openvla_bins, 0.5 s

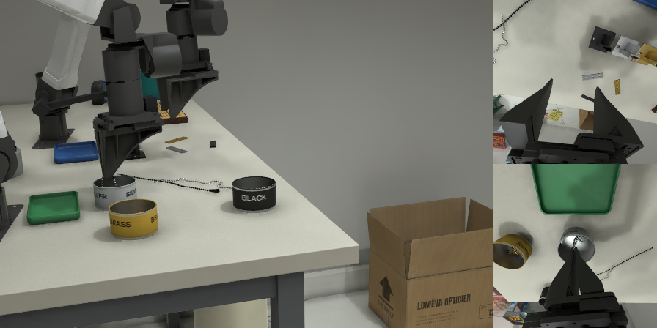R -228 12 1124, 6 96 26, -44 -21 87, 2. L -159 -112 1397, 7 96 28, -33 -24 91, 75. Camera 363, -3 -96 -27

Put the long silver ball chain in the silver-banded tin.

135 142 135 129 127 128 5 128 128 128 128 128 128 255
